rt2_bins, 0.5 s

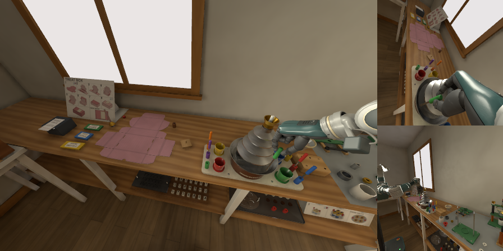R 465 -222 264, 0 0 -100, 58 81 0, 2, tips 15 34 124, 16 56 125, 7 45 63, -10 43 55, -22 42 51. Base. Camera 134 15 606, 73 18 -66, 23 -97 0

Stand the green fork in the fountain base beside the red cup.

0 138 221 109 128 129 169 255 128 128 128 128 128 128 128 128 128 128 128 128 128 128 128 128 128 128
